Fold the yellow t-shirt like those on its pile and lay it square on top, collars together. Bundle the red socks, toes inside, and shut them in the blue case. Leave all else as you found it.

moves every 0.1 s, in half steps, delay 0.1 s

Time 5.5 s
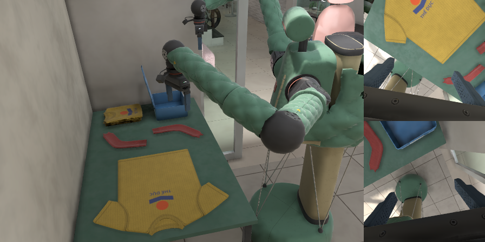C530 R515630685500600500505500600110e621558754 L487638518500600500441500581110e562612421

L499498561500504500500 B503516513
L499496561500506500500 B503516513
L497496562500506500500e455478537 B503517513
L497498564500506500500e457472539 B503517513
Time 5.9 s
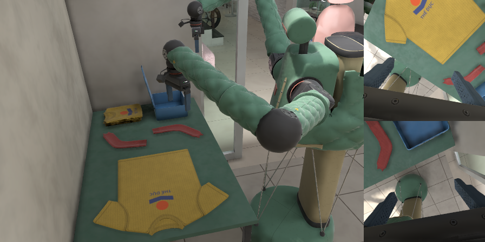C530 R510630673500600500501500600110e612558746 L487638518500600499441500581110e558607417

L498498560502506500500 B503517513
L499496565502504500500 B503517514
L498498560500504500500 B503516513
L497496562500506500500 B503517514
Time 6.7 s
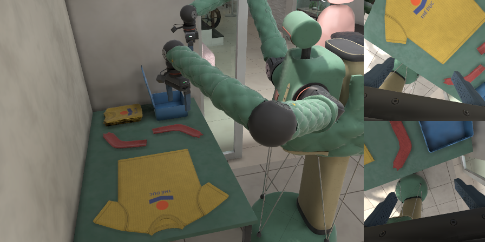C530 R501630647500600500493500600110e597558728 L487638518500600500441500580110e552598411

L498496557500506500500 B503515512
L498498557 B502515512
L497498554500504500500 B502515512
L499496553502506502500 B503515512
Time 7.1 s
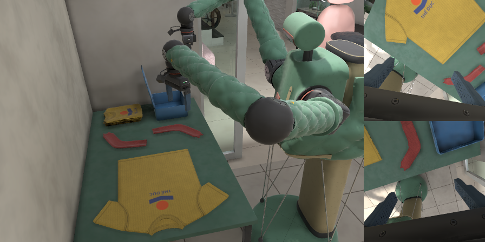C530 R498630634500600500489500599110e591558719 L487638518501600499441501580110e550595409

L500498547502504502500e467490537 B503513511
L498498544500504500500e469488537 B502513510
L498496548500504500500 B502513510
L499498542500504500500 B502512509
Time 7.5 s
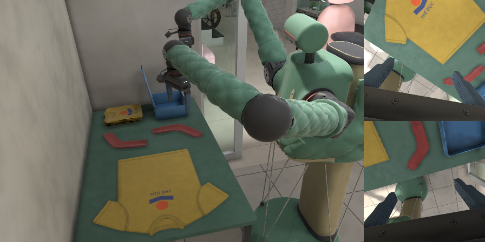C530 R495630624500600500486500599110e586558711 L487638518500600500441500580110e548592408

L501498541 B502511509
L500498536502502500500 B502510508
L500498533502504500500 B502510508
L500498533500504500500 B502510508
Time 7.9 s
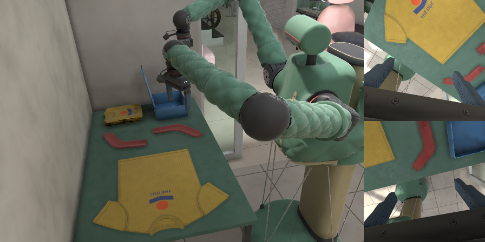C530 R493630614500600500483500599110e582558705 L487638518500600500441500580110e546591407

L501496531e479492529 B502509507
L500496524500502500500 B502507506
L502496525 B501507505
L500498522500502500500 B501506504
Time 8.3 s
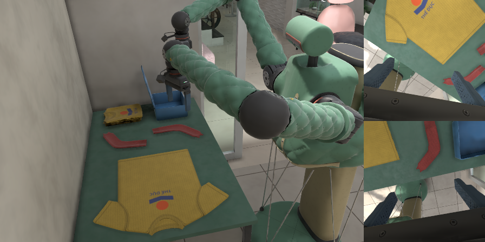C530 R492630609500600500481500598110e579558700 L487638518501600500440501580110e546589406

L501498516 B501505504
L502498513502502502500 B501504504
L503498509 B500503503
L501496504 B500502502
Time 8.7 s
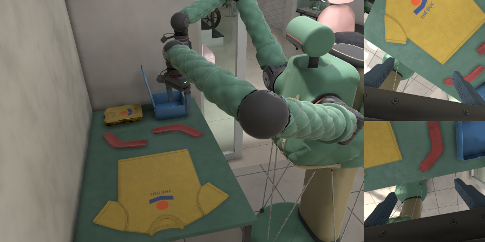C530 R491630605500600500480500598110e577558697 L487638517500600500440500580110e546589406

L503496505
B500501500
hold
hold
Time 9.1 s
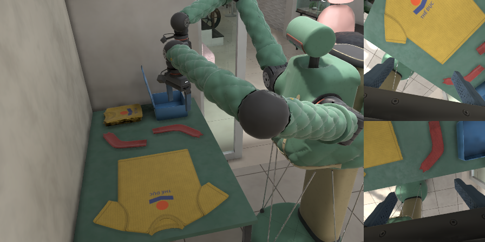C530 R492630605500600500480500598110e577558697 L488638518500600500440500580110e546589405

hold
hold
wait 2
L502498498
R502498498e485492493 Le491502503
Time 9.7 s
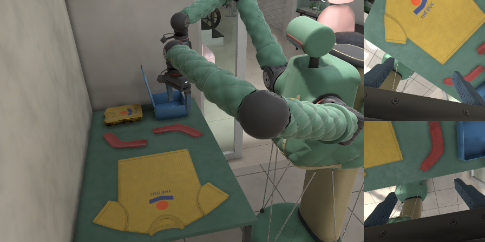C530 R491630604500600500480500598110e577558697 L487638518500600500440500580110e546589405

Re483486495 Le489498502
Re480484497 Le490494500
Re478482496 L504500499e490494500
Re478478496 Le488492500
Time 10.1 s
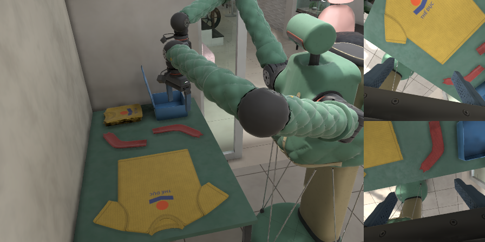C530 R491630604500600500480500598110e576555697 L488638518500600500440500580110e545587405

Re476474496 L502500498e488488500
Re476470496 Le486486500
R504498499e474468496 Le486486500
Re472466495 Le486484500
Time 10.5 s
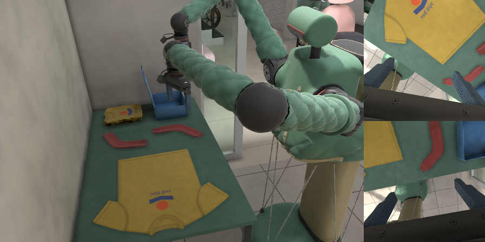C530 R491630604500600500480500598110e573548698 L487638518500600500440500580110e544582404

Re472466495 Le486482502
Re471466493 Le486482502
Re471464493 Le486484502
Re471464493 Le486484502
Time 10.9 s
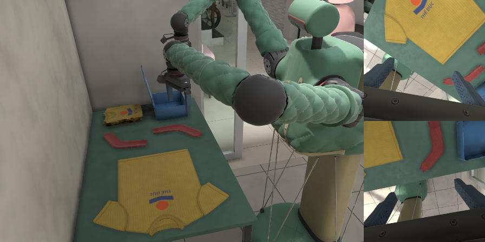C530 R491630605500600500480500598110e570541698 L487638518500600500440500580110e542577404

Re469466492 Le486484502
Re469466492 Le486484502
Re471468491 L502496498e487484502
Re471472491 Le487486504
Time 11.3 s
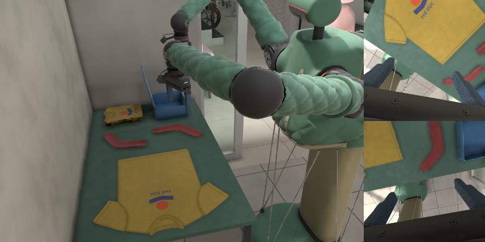C530 R491630605500600500480500598110e567533698 L487638518500600500440500580110e540572403

Re473476491 Le487490504
R502494498e475478492 Le489492504
Re475482492 L504496499e489496502
Le491498503
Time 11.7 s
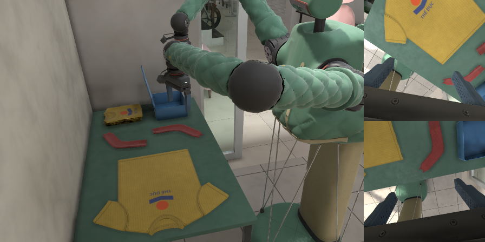C530 R491630604500600500480500598110e564528697 L488638518500600500440500580110e539569403

hold
L502496498
hold
hold
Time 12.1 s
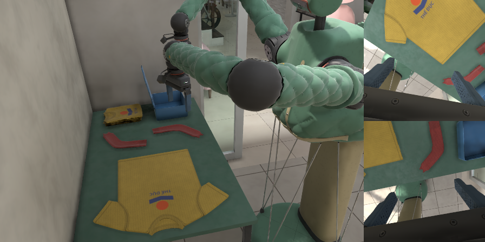C530 R491630604500600500480500598110e564528697 L488638518500600500440500580110e539568403

hold
R503496496 L503498496
R501500496500498500496 L501502494500502500496
R497504493500496500500 L499506492500506500500
R494508491500494500494 L496508489500506500494
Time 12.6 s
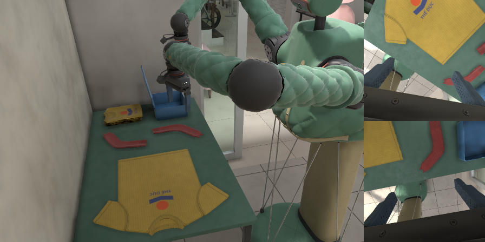C530 R491631604500600500479500598110e563528697 L487639517500600500442500581106e539569402

R490512488500492500500 L495512485500508500500
R488516488500492500500 L495516483500512500497
R484520485500490502500 L493518481500514500500
R483524483500488502500 L490520478500514500500
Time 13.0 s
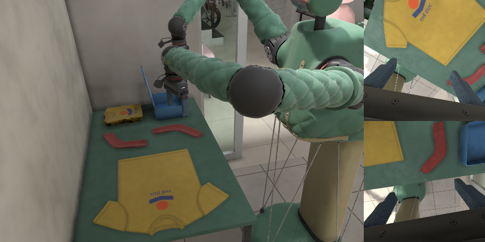C530 R487635601500600500472500596104e557528694 L485643514500600500449500586101e539572400

R481528482500486500495 L488524476500516500500
R479530480500484500493 L488528474500520500496e498526487
R478532478500482500500 L487530471500522502500e500524486
R476534477500482500500 L485532469500522502500
